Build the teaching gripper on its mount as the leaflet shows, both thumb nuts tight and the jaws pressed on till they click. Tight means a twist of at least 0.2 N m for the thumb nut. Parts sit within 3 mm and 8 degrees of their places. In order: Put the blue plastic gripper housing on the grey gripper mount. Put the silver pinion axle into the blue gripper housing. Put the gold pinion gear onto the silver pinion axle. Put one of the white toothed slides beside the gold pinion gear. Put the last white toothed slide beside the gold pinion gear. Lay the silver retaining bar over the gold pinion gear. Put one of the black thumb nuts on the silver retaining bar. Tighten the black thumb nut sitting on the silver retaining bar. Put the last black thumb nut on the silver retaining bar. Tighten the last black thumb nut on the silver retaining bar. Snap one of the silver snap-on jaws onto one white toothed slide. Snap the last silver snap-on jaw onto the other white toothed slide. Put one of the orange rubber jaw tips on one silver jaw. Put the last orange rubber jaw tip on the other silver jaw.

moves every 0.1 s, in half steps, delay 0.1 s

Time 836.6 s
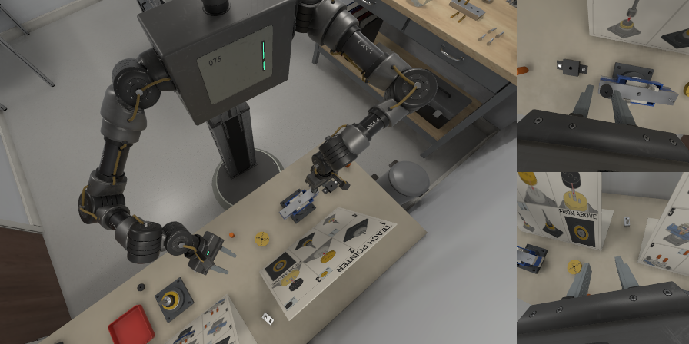C566 R466708258555579472454500411044e375671298 L550724330506599491416500446035e593630362

R394544474514534519500 L532492503469520482500
R394542474514534519500 L532492503469520482500
R392542475514534519500 L532492503469520484500
R392542477515532517500 L530492502467520487500e543530561
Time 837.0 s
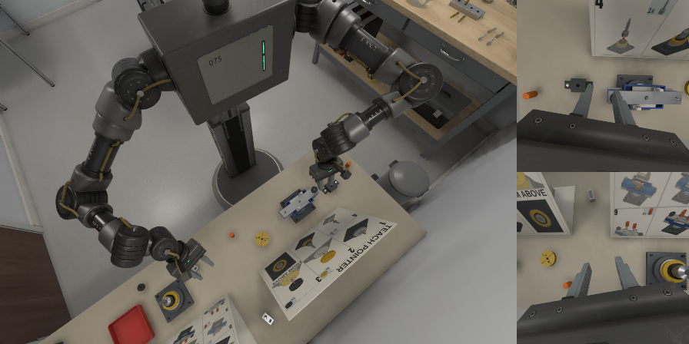C566 R445717253537587469435501424044e365663300 L556722330515594468409500458035e598630367

R394542478515532517500 L530492504465520489500
R400540480517532515500 L526494504467518491500
R402538480517532515500e482468495 L526492504469518490500
R402538480517532513500 L522492504473516492500
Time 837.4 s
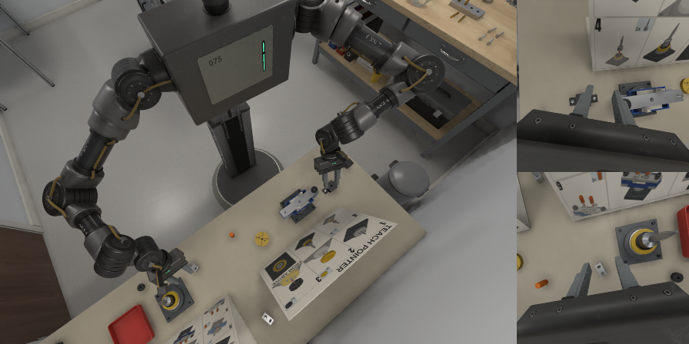C566 R424725248521594473419501441044e360658301 L562721331516583446404499470035e608636382

R400538480517532511500 L520490504475512494500
R396540482519532511500 L516490501480510496500
R394540480521532510500 L514490499484508495500
R400538480521532508500 L508494497490506497500
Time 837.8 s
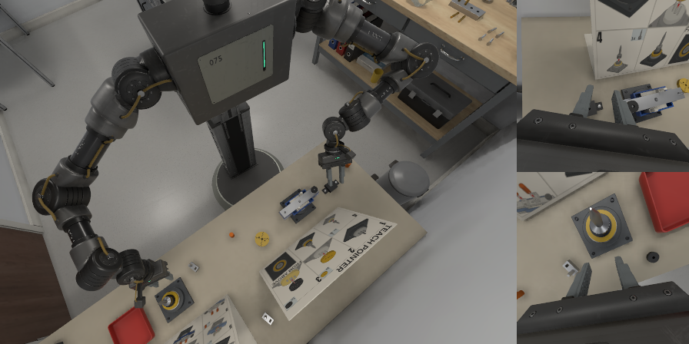C566 R404733244509598482408501460044e357654300 L566720332515573434402500478035e615645405

R404540480521532506500e515494483
R414534483517528507500e516492479
R427526486514524505500
R443520490512518503500
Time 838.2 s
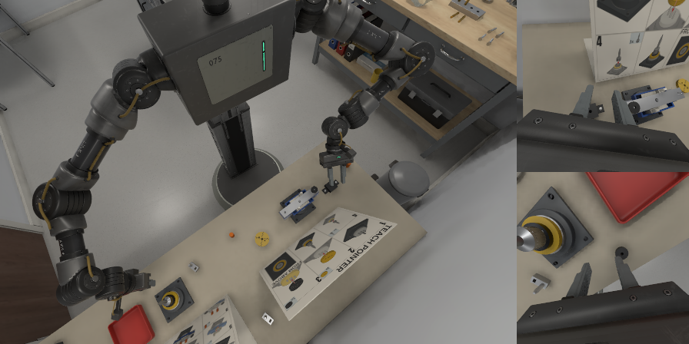C566 R385741241502600494402501480044e360653297 L567719331515571431402501480035e616647411

R461514493508512503500 L500498500498500500500
R478510496504508504500
hold
R496500500
